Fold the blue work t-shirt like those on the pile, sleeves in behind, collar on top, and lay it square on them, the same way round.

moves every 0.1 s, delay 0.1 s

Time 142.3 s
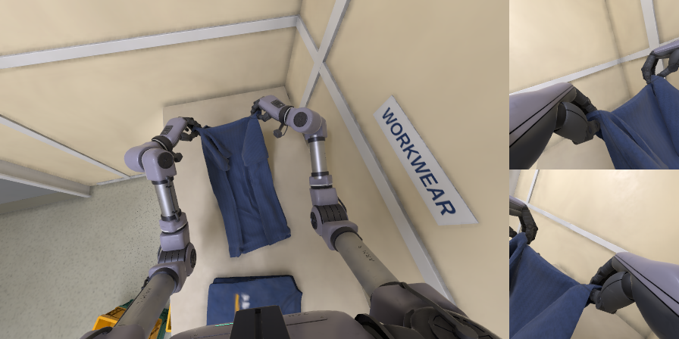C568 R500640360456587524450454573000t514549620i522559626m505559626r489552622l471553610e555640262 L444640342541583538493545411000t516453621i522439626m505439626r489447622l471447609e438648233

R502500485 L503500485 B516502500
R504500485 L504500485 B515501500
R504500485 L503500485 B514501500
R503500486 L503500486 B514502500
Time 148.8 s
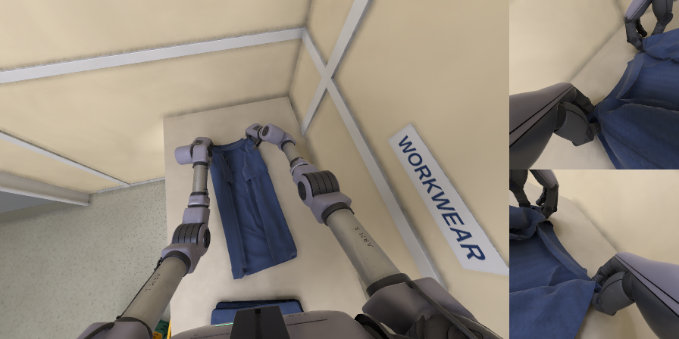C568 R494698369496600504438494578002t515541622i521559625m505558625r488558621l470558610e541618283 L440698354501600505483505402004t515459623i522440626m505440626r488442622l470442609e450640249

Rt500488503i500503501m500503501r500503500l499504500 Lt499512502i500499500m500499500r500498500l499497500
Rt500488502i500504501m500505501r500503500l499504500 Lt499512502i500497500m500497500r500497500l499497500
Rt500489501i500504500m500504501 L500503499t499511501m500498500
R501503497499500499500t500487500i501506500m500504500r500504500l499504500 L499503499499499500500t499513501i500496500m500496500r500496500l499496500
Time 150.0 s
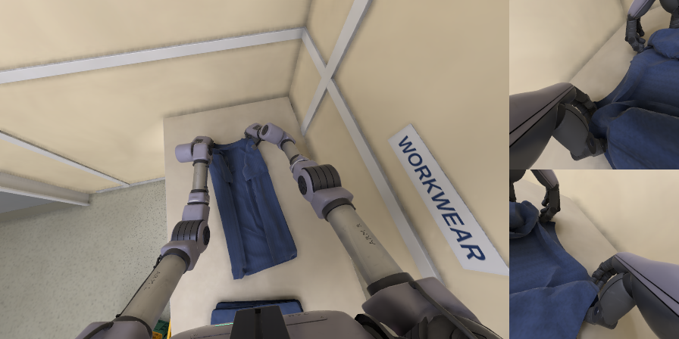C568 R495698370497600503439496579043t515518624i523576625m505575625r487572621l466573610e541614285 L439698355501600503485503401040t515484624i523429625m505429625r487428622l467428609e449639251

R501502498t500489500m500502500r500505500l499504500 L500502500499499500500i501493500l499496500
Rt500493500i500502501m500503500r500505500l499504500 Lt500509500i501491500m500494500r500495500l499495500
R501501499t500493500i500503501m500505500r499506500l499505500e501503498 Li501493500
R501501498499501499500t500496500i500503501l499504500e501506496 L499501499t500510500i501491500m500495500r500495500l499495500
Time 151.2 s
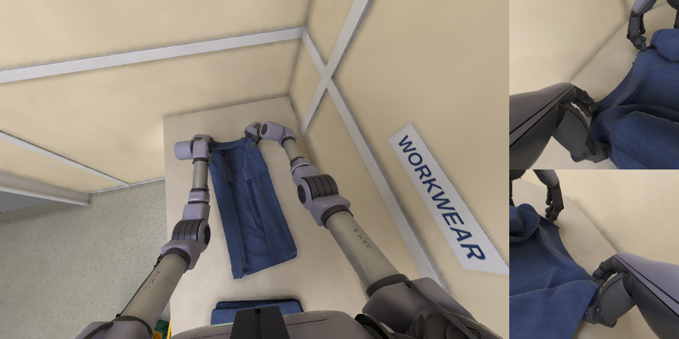C568 R495694369499600502439498580036t516524623i523573625m505577625r486578621l465578610e542621281 L439694355500600502487502401053t515486624i524417625m505419625r486419622l465419610e450638252

R502483496t500499500i500497500m500495500r501493500l501493500 L499483497t499511501i500496500
R503482495500499502500t499493501i500503501m500501501r500500501l500501500 L499483496l499497500
R505483494499498503500t499493501i500505501r500503500 L500483495501501499500t500502500i500501500m500502500r500502500l501503500
R506484492499499503500t499489502i501509501m500508501r499508500l498508500 L499483493t500501500i500499500m500500501r500499500l500501500
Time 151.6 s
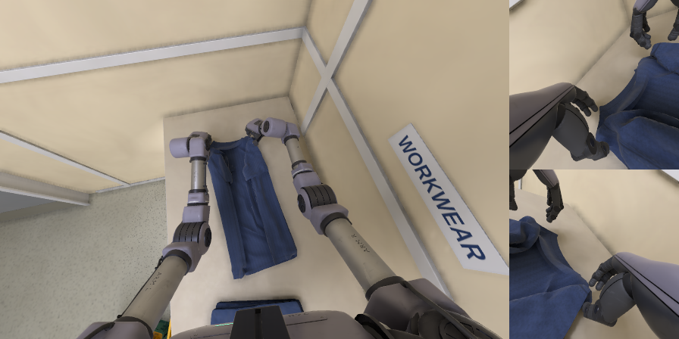C568 R497685367497600501438497579035t515522623i523572625m505574625r487573622l466574610e543629274 L438685353500600502486502401057t515489624i524417625m505417625r486417622l464416610e451640250

R507483490500499503500t500495501i500503500m500502500r500503500l499503500 L498483490501501500500i500499500r500499500
R509483487500498503500t500495500i500505500m500504500r500504500l499504500 L498483488i500499500m500499500r500499500
R511483486500498503500t500499500i500501500m500501500r500501500l500500499 L499483487501501500500
R513482484500499503500t500496500i500504500m500504500r500504500l499504500 L498482485
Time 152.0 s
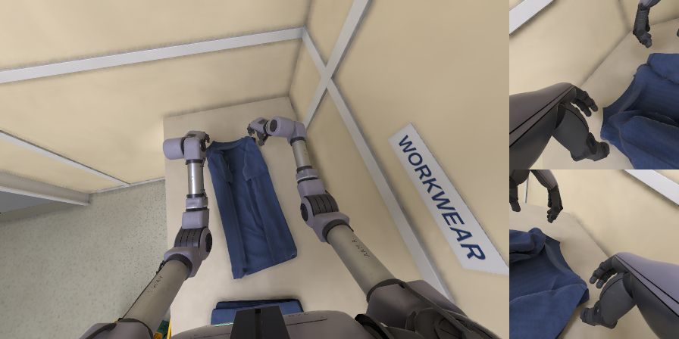C568 R500678362492600502437494577047t515516624i523578625m505578625r486578622l465579610e547635268 L438678348500600504485504401058t515490624i524416625m505417625r486416622l464416610e451643245

R513481482499499503500t500498500i500501500m500501500r500502500l500502500 L497481483500501500500i500501500r500501500
R514482481499499503500t500496500i500504500m500504500r500504500l499504500 L497481482500501500500
R513483483499499503500 L497482484
R507491490 L499491490500501499500
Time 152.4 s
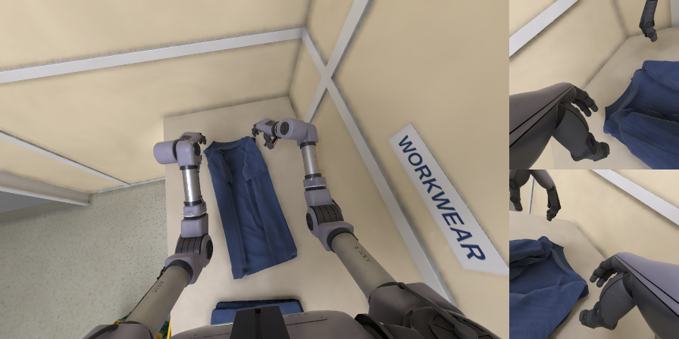C568 R505670354488599502437491577054t515513624i524581625m505581625r486582622l465582610e551639263 L437670341500600505484505401058t515490624i524417625m505417625r486417622l464416610e451645241

Rr500501500
R499499501500499500500t500499500
hold
hold
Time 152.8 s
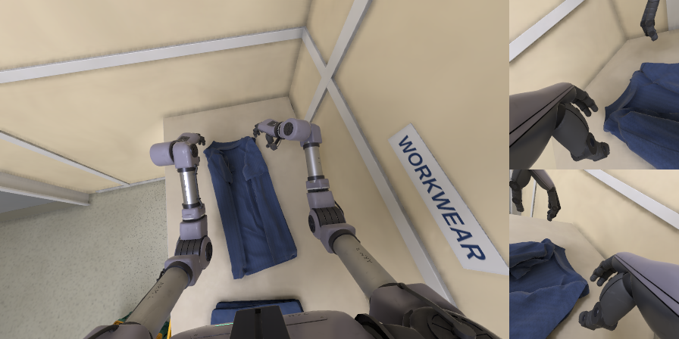C568 R506669353487599501436491576057t515511624i524582625m505583625r486583622l464583609e553640261 L436669340501600505483505402058t515490624i524417625m505417625r486417622l464416610e451645240

hold
hold
B500504500
B500514500
B499527500
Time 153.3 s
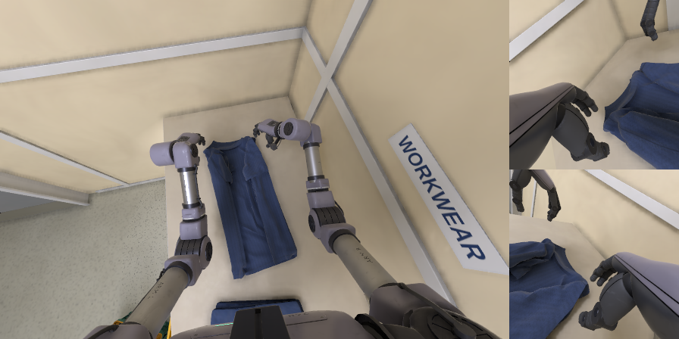C568 R507669353488599501436491576057t515511624i524582625m505583625r486583622l464583609e553640261 L437669340501600505483505402058t515490624i524417625m505417625r486417622l464416610e451645240

B499539500
B499550500
B500556500
R500500500 B499562499
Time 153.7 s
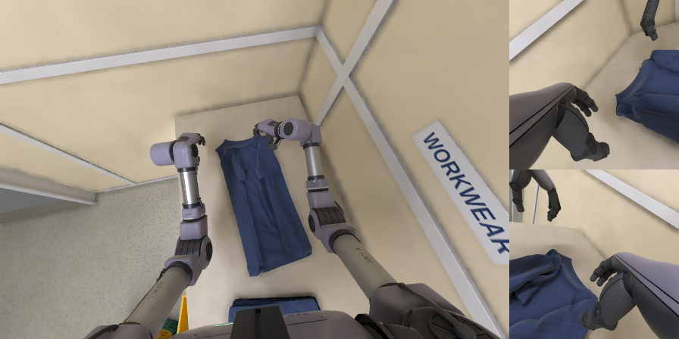C568 R506669353487599501436491576057t515511624i524582625m505583625r486583622l464583609e556640262 L437669340501600505483505402058t515490624i524417625m505417625r486417622l464416610e454645240

B499563499
B499563500
B499559500
B499552500
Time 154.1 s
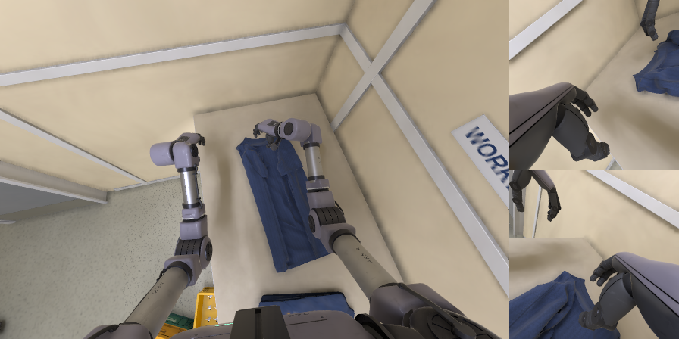C568 R506669353487599501436491576057t515511624i524582625m505583625r486583622l464583609e556640262 L436669340501600505483505402058t515490624i524417625m505417625r486417622l464416610e454645241

B499543500
B500533500
B500521500
B500508500
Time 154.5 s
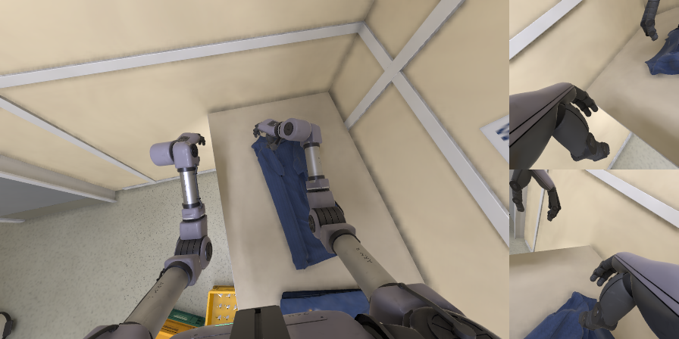C568 R506669353487599501436491576057t515511624i524582625m505583625r486583622l464583609e553640261 L436669340501600505483505402058t515490624i524417625m505417625r486417622l464416610e451645240

hold
hold
hold
hold
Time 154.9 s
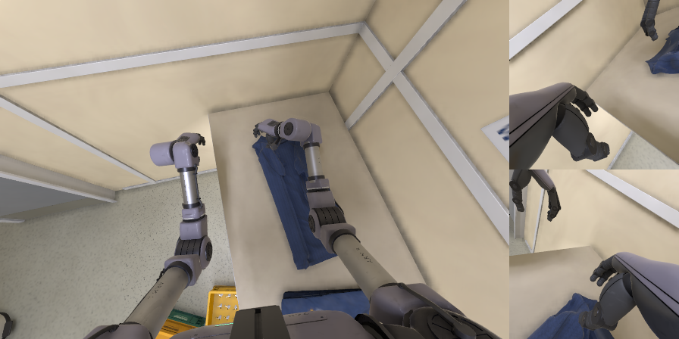C568 R507669353488599501436491576057t515511624i524582625m505583625r486583622l464583609e553640261 L436669340501600505483505402058t515490624i524417625m505417625r486417622l464416610e451645240

hold
hold
R508505495500502499500t500501500m500499500r500499500l500499500
R517510490500503498500t500502500i500499500m500498500r500498500
R521512488501503498500t501506500i500497500l500499500
